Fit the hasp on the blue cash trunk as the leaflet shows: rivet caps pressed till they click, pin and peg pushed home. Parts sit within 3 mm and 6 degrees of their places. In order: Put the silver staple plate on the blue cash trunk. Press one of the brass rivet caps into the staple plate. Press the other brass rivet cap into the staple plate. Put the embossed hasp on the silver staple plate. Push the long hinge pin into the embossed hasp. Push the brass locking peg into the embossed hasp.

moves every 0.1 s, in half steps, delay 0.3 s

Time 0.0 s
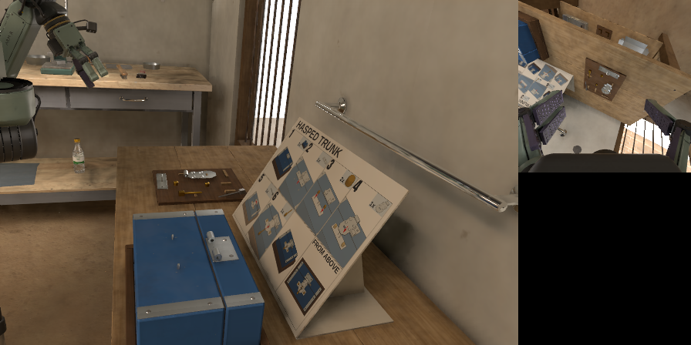C522 R397556515555583495451537579120e319584517

hold
B500498500
B500494500
B500488500
B500482500
B501477500
B501472500
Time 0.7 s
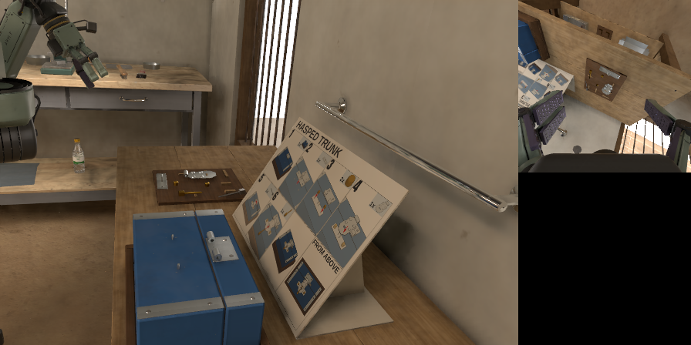C522 R398556513556583495451537579120e320584514

B500467500
B500464500
B501462500
B501460500
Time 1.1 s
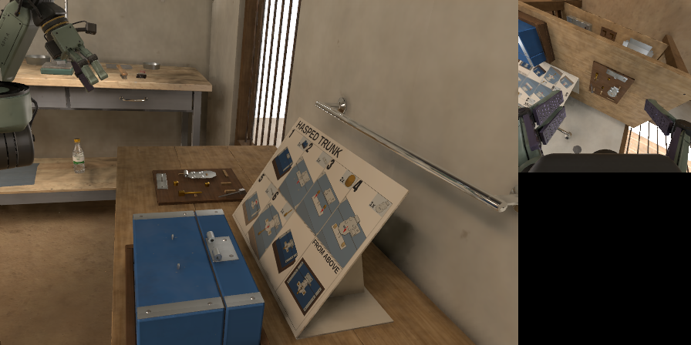C522 R402556500555583495451537579120e324584503

B501459500
B500458500
B500459500
B501461500
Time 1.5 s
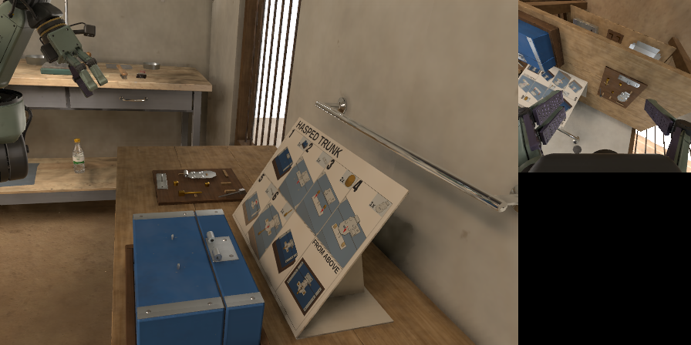C522 R407556485555583495451537579120e329584487

B501464500
B500466500
B500470500
B500475500
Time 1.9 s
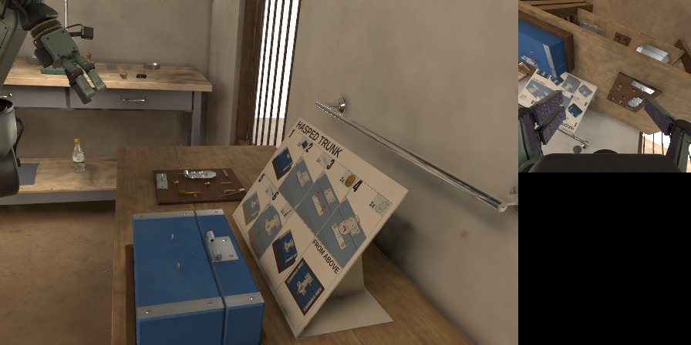C522 R413556469555583495451537579120e335584471

B501480500
B501486500
B500492500
hold
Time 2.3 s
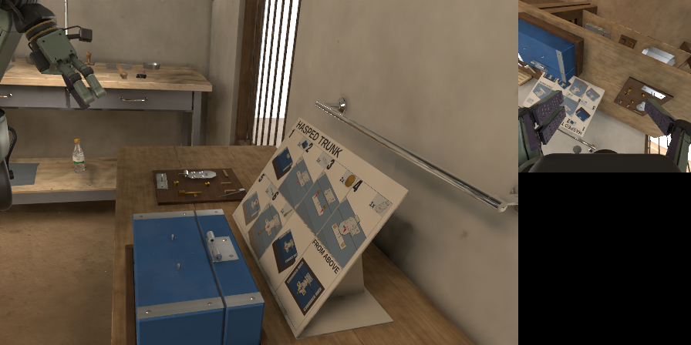C522 R416556458555583496451537579120e338584460

hold
hold
hold
hold
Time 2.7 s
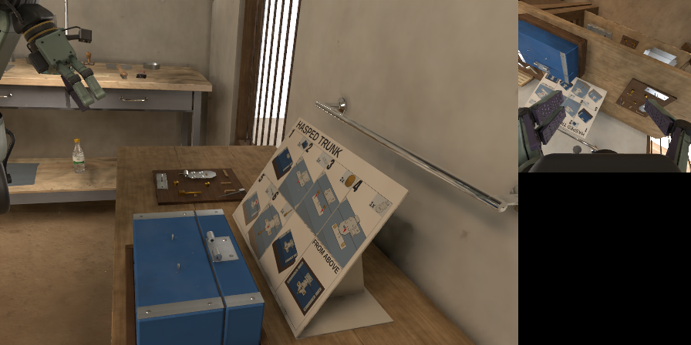C522 R417556456555583495451537579120e339584458

hold
R505502507496488504500e481482488
R509504513491474507500e466460476
R512504519487460511500e472454481
R516506524485448512500e488456497
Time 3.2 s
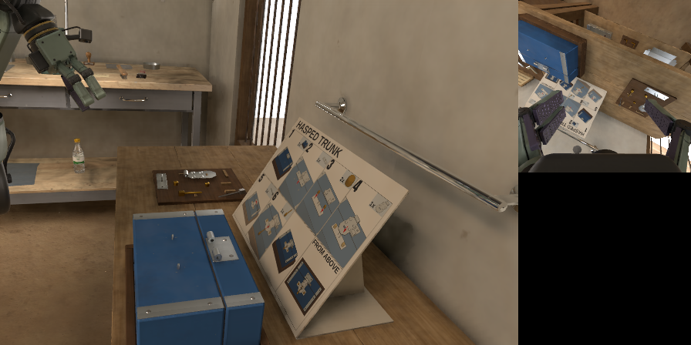C522 R417556457555584496449537577120e338583457

R518506524484442514500e496450498
R516506524485438512500e502452500
R514506524487436511500
R516506522489438507500
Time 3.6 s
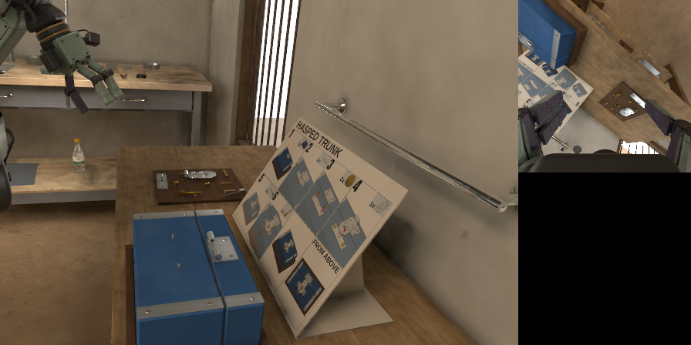C522 R420558461546589505422538549120e334573455

R514506520489438505500e502460498
R514506518492436501500e502460496
R514506518492438499500e506470501
R512506517492436497500
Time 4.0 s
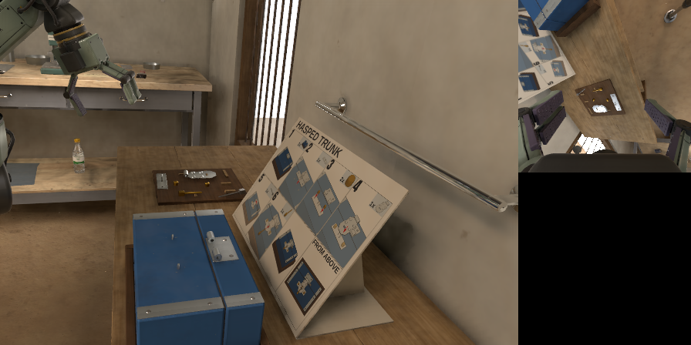C522 R424559467534592517406535498120e334563454

R512506517495436493500
R512504517495436491500
R512504517495438489500
R512506519495436487500
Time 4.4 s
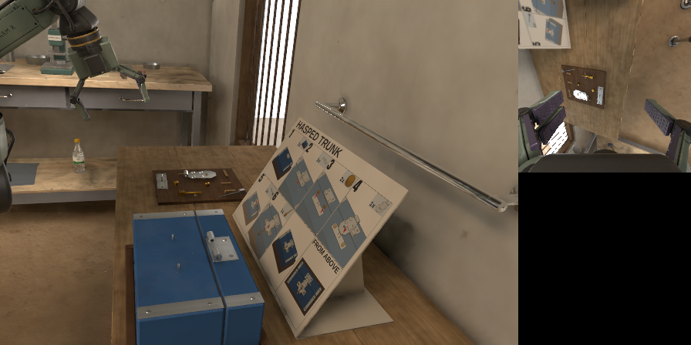C522 R427561470527593526417536457120e335555454

R510506517496440485500
R510506515496440481500
R510506517496440479500
R510506517494438479500
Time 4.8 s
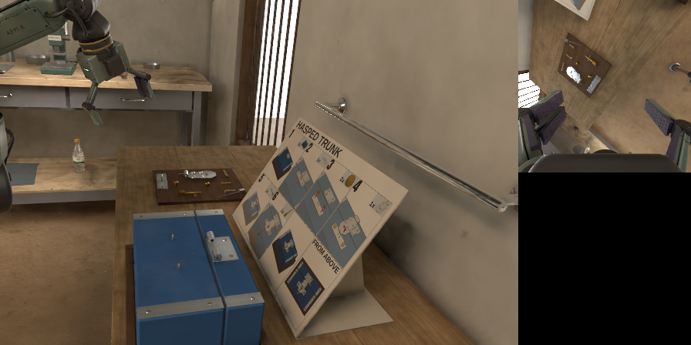C522 R429562474521592533450539423120e336548452

R510504517494440477500
R510504517495442475500
R510506517495442475500
R510506517493442473500
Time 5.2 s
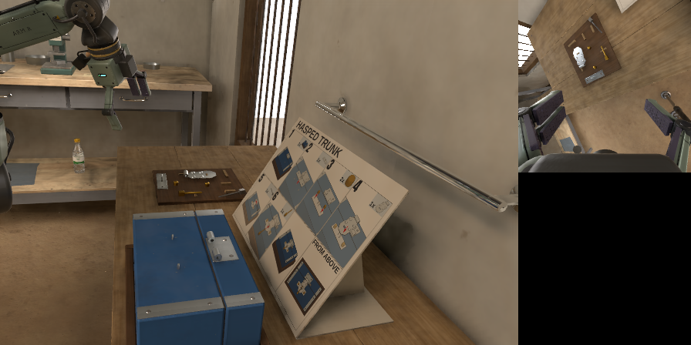C522 R431563478518590539496540409120e337544451

R510506517493442471500
R508504515493446473500
R505502509496468483500
hold
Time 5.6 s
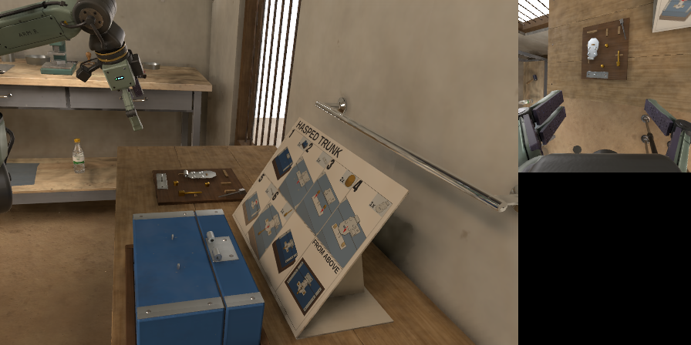C522 R434564482518589543544532416120e338542451

hold
hold
R503502506495478487500e498494496
R508504515491454475500
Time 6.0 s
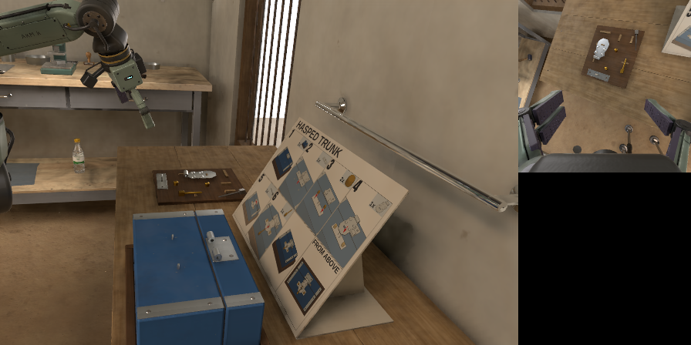C522 R434565483518588544557527423120e338542451

R508506517489446469500
R508506517488444466500e498500498
R508506517486446466500e498498496
R510504517486446466500e498500498
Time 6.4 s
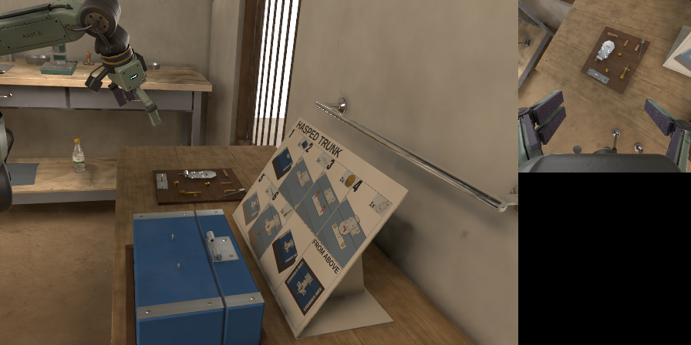C522 R436565485520588544579512440120e338541451

R510506517485448468500e498502500
R508504519483448468500e498506502
R508504519482448466500e496510502
R508506517480450466500e494512501
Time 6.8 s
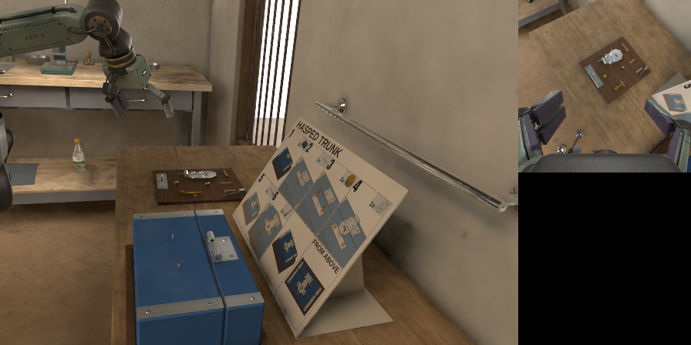C522 R438567490524587543597482483120e338541450

R508506519480450466500e496512502
R508504519479452468500e496512502
R508506519475452467500e498514504
R510506519473450467500e499514506
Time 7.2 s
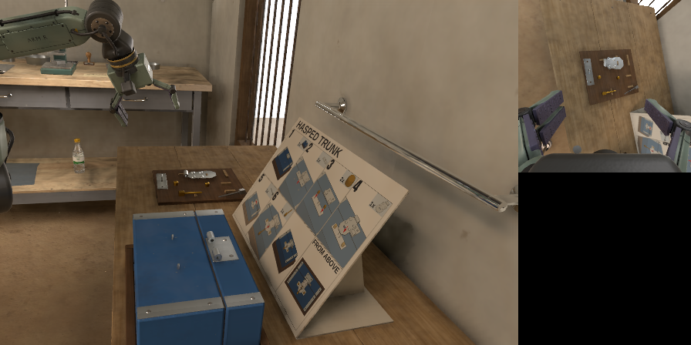C522 R439568493529587540590461519120e337543451

R510506519471452467500e499514506
R510506519471454469500
R508506521469452471500
R510506521467452470500
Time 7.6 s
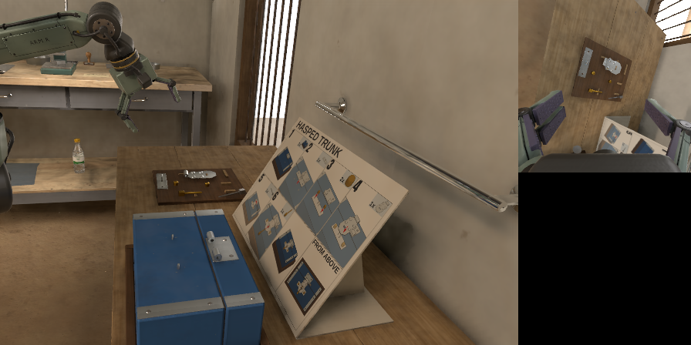C522 R442569497537586535564449557120e337546452

R510506523467454470500e498516504
R508506523467456472500e500514504
R510506523465456472500e501516506
R512508523463456472500e503518508
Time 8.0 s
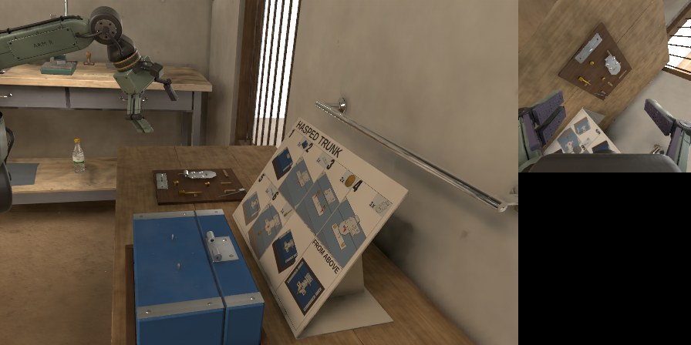C522 R444571503545585528522459588120e337549453

R511508525462458476500e507516511
R511508525464462478500e505514509
R510506521474470483500
R506506515479476488500
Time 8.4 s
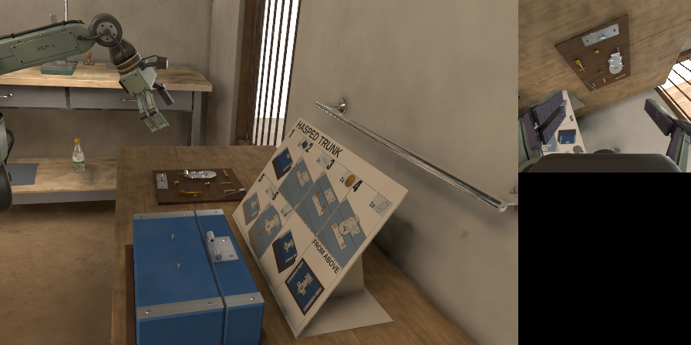C522 R446572508554582520485485598120e338553455

R507504513489486493500
R505502509496496498500
R504500504
hold
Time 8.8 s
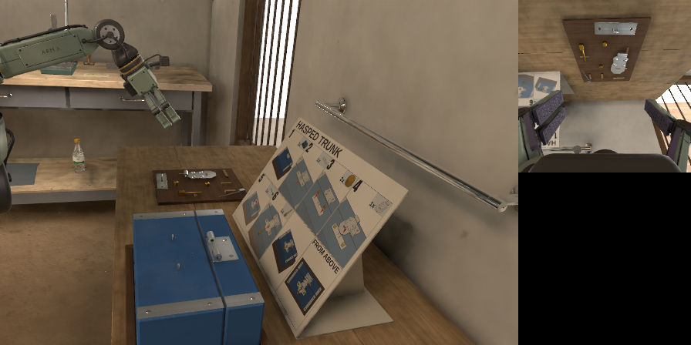C522 R448573511557580518471500596120e339554457

R500500500
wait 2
R498508502507506509460
R496518502516514520460
R496524502525520531460
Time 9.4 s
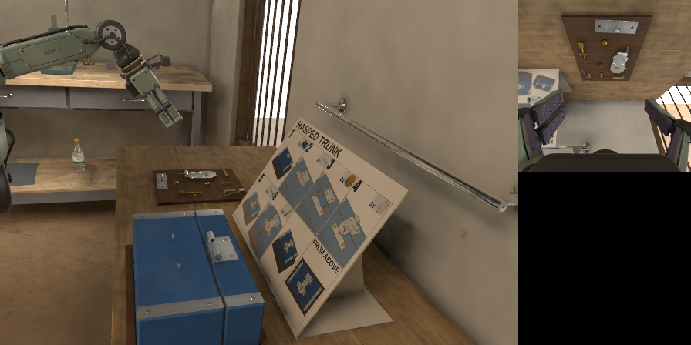C522 R448573512557580518470500596120e340554457

R494528501532526538460e520456500
R494528501536532540460
R494528501536536540460
R492530501536540538460
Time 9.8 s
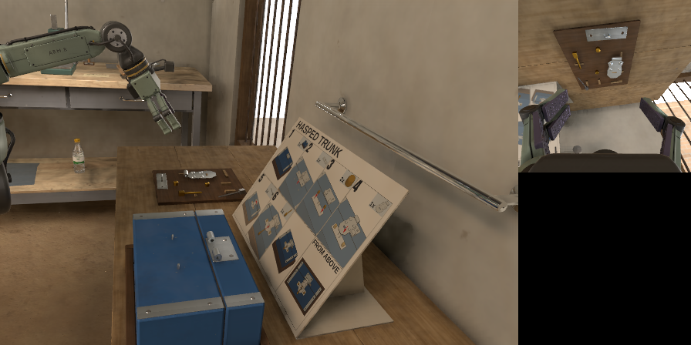C522 R447577512545586523483482597101e343549458

R492532501532544536460
R490532503525550533460e500494498
R489532505515554530460e502502502
R489532507499556526467e505518511
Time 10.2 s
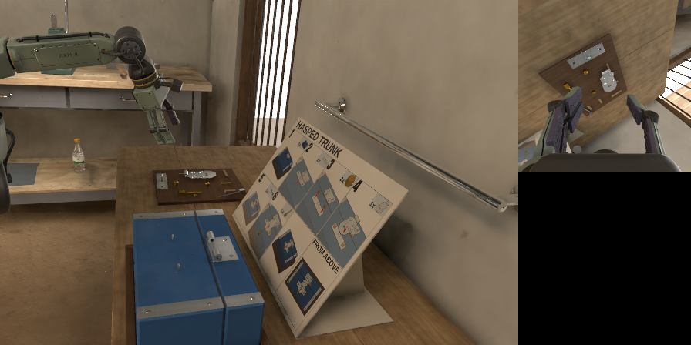C522 R445585513527588538525455586060e345544458

R489530509486556523500e514528520
R491528511474554519500e529532529
R493526511464552514500e544532537
R493526511455546511500
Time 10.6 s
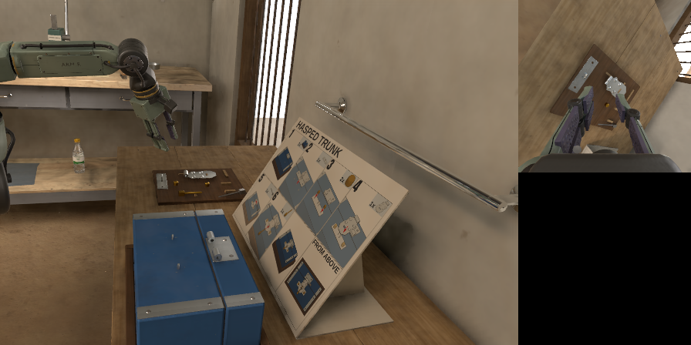C522 R443591514524592532562460568028e347547460

R493524511451542509500
R495524512449538505500
R495524512451534503500
R495522508462526502500e580514527
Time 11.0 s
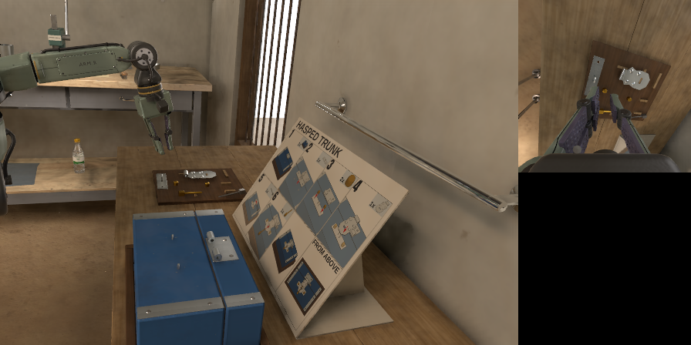C522 R441597517520598490588487545018e359555469

R497518506472518501500e563498515
R497510506486510500500e539492508
R498510504494504501500e514496500
Re502498498
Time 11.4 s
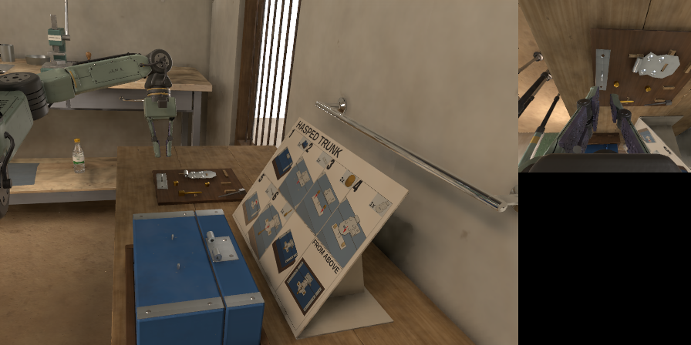C522 R440602518514589457596499528018e376559475

hold
R500500500
hold
hold
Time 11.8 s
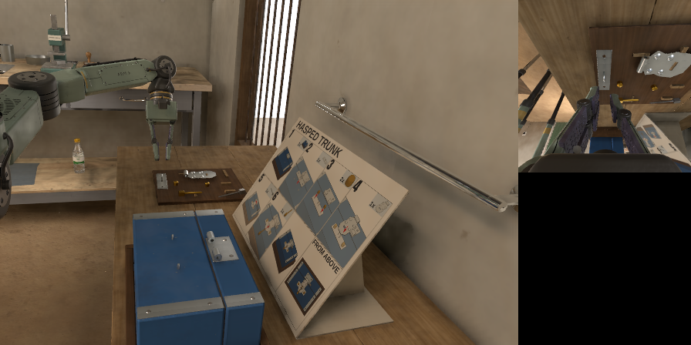C522 R440603519512588454596500527018e378558475

R500516500
R500532500
R498540500
R498538500
R500532498
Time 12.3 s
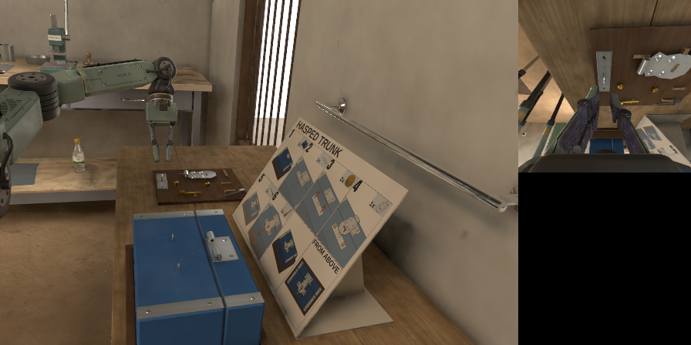C522 R440607519512588454596500527018e378560475

R500528498
R500522500e498502500
R500520502
hold
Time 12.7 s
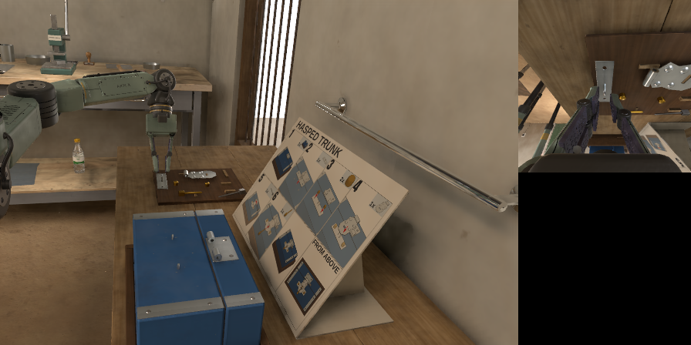C522 R440613519512588454596500526018e377564475

R500504500
hold
hold
R500500500500500500482
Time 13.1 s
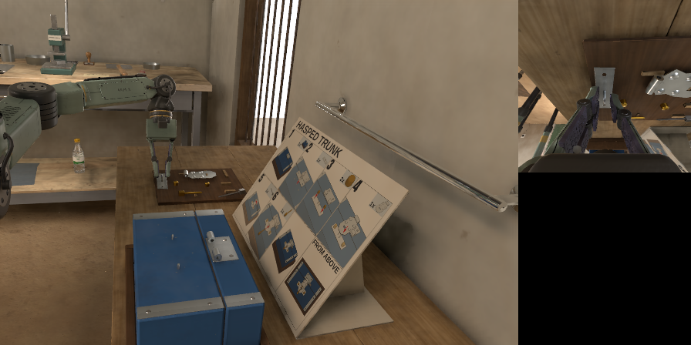C522 R440616519512588454596500527018e377564475

hold
hold
hold
hold
hold
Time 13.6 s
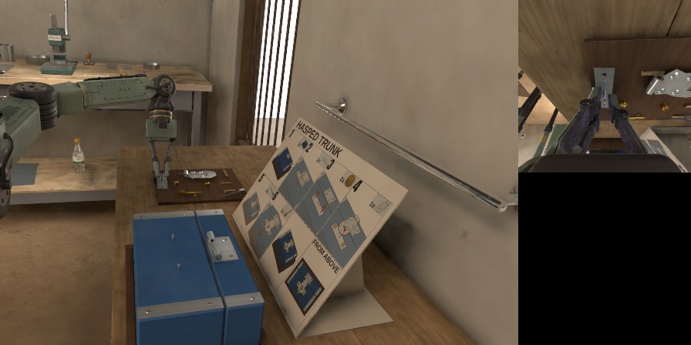C522 R440616519512588454596500527004e376564475

hold
hold
hold
hold
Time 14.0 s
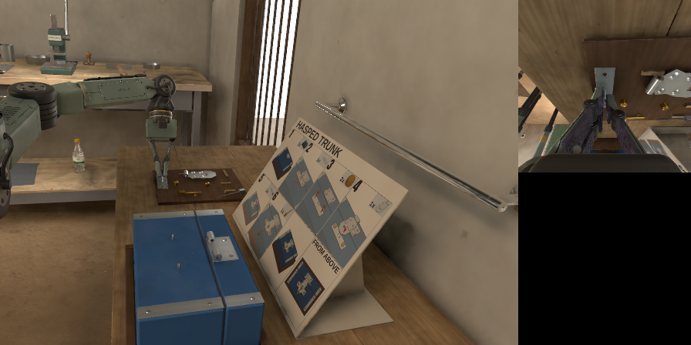C522 R440616519512588454596500527003e376564475

R500482500
R500466496502500498500
R507458475510500499500
R512460449518498498500
R516464429526496497500e421456469
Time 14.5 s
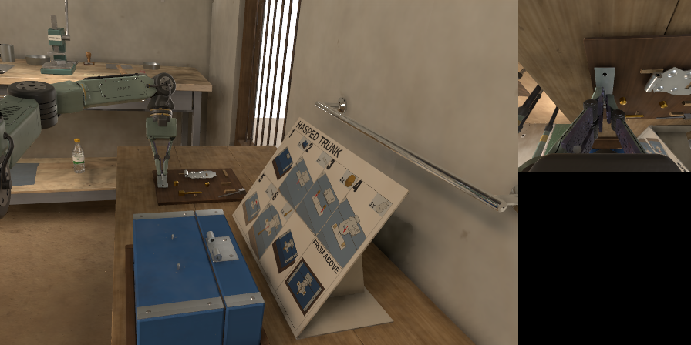C522 R440613518513588455596500527003e376563475

R519466420533496495500e418452461
R519468416535496494500e428450458
R519468416535496494500e438454457
R519466414533496493500e452456461
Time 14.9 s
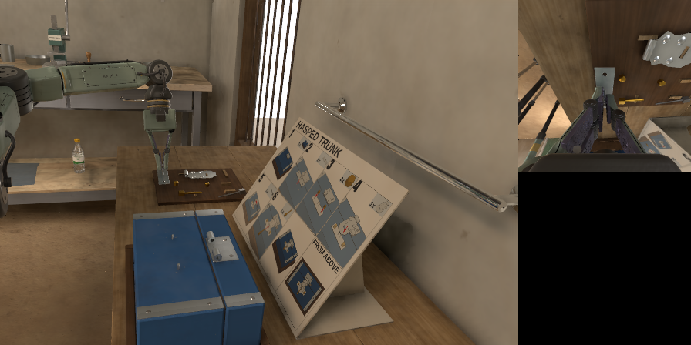C522 R444604502515596477596491528003e361554469

R522466410531498493500e464460464
R522466408527498493500e474484477
R522466408521496494500e485488486
R524464406517498494500e500494498
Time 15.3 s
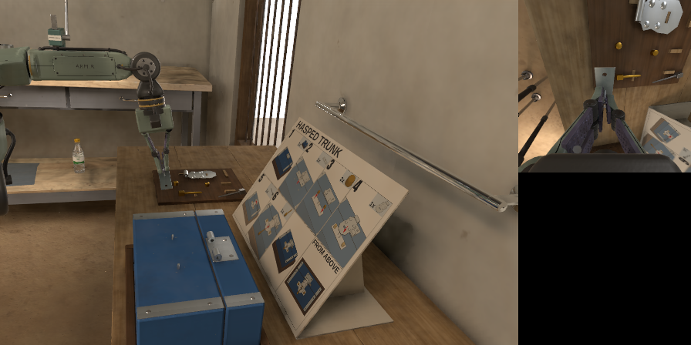C522 R447598486519598500594482527003e349544460

R524464404513498495500e512494505
R524466404504498496500
R524464404498500498500e532492518
R524462406490502497500e544504525
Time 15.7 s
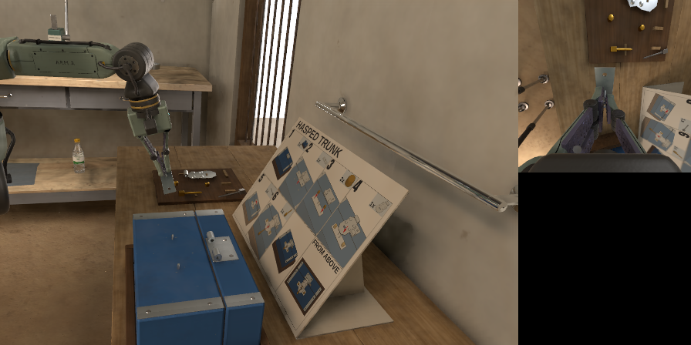C522 R452590465523596515593474526003e348542459

R526462406484502498500
R528464404480502500500
R529466403476502501500e567504531
R529474403472504501500e569518536
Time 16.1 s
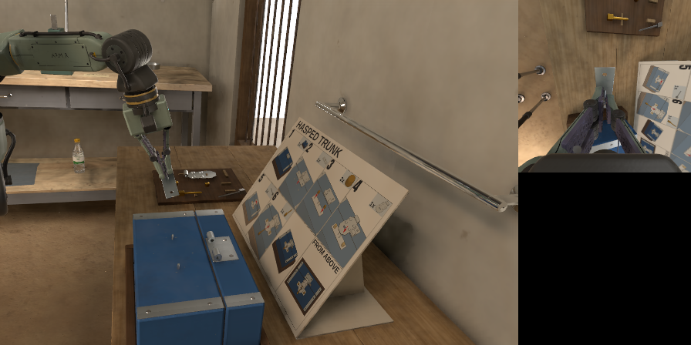C522 R458582445525596510592473527003e356540462

R529484401468504503500
R529492399467504505500
R529496397465504504500
R531498397465504506500
